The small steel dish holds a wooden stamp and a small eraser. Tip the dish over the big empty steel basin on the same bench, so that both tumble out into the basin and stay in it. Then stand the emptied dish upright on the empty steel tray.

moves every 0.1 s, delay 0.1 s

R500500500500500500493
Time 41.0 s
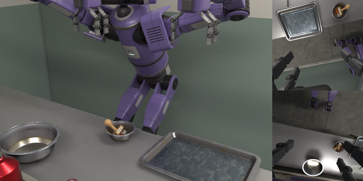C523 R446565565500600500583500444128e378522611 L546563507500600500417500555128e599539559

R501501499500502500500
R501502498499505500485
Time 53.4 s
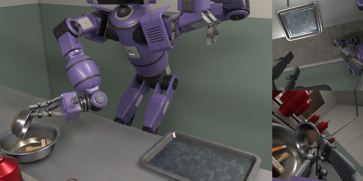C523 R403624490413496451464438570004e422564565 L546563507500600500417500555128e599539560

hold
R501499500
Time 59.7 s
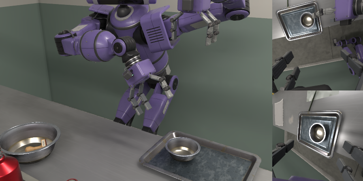C523 R515616488548578461439562549128e421576566 L546563507500600500417500555128e599539560

hold
hold
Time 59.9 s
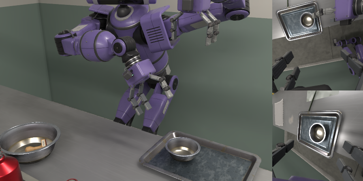C523 R515616488548578461439562549128e421577566 L546563507500600500417500555128e599539560

hold
hold
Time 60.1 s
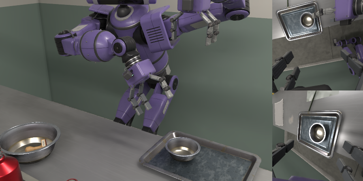C523 R515616488548578461439562549128e421577566 L546563507500600500417500555128e599539560

hold
hold
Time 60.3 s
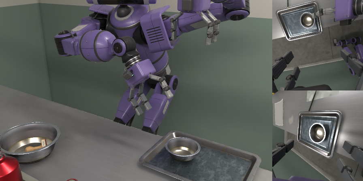C523 R515616488548578461439562549128e421577566 L546563507500600500417500555128e599539560

done
